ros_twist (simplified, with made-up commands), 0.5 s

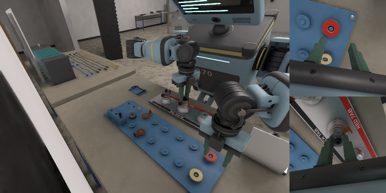R 378 -10 970, -1 0 -100, -93 36 0, 21. L 559 227 939, -1 0 -100, 1 100 0, 48. Base. Camera 882 293 1347, -55 -64 -54, -72 69 -7

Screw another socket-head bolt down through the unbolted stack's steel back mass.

right_twist: {linear: {x: 0.001, y: 0.000, z: -0.001}, angular: {x: 0.00, y: 0.00, z: 0.06}}
right_gripper: {position: 0.003}
left_twist: {linear: {x: 0.000, y: 0.000, z: 0.000}, angular: {x: 0.00, y: 0.00, z: 0.00}}
left_gripper: {position: 0.048}
cmd_vel: {linear: {x: 0.000, y: 0.000}, angular: {z: 0.000}}
